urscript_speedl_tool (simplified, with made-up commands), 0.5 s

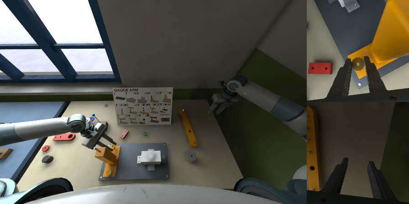R 420 593 401, 0 100 0, 100 0 2, 46. L -256 668 197, 40 91 -14, -33 0 -94, 29. Base. Head 0 50. Camera 735, 0 77 64, 100 0 0

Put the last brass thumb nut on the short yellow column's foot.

right: speedl(in_tool([0.001, 0.000, 0.000, 0.00, 0.00, 0.00]), a=5)
right: rq_move(164)
left: speedl(in_tool([0.000, 0.000, 0.001, 0.00, 0.00, 0.00]), a=5)
left: rq_move(217)
set_base([0.000, 0.000, 0.000])
set_head([0.00, 0.00])
